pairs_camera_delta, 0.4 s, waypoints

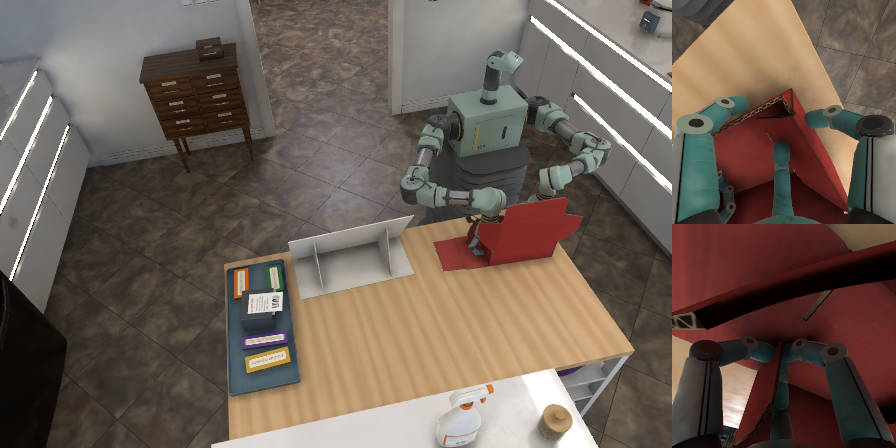R 557 112 1732, 11 83 55, 99 -16 4, 3, tips 0 -18 129, 4 -3 132, -5 -3 133. L 739 -3 1753, 7 63 78, 99 -14 3, 52, tips 0 33 135, 48 -26 147, -12 -10 126. Base. Camera 1370, -8 -69 -72

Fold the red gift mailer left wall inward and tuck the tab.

R: position x=-1 y=+10 z=+10 rotation rx=+0.5 ry=-0.2 rz=+0.3 grip=+16 thumb thumb_x=+0 thumb_y=+13 thumb_z=-7 index index_x=-25 index_y=-9 index_z=-24 middle middle_x=+26 middle_y=-9 middle_z=-25 | L: position x=+4 y=+16 z=+18 rotation rx=+4.1 ry=-0.2 rz=-0.1 grip=-4 thumb thumb_x=+0 thumb_y=-3 thumb_z=-1 index index_x=-9 index_y=+5 index_z=+0 middle middle_x=-6 middle_y=-1 middle_z=+8 | base forward=+0 left=+0 turn_left=+0.0
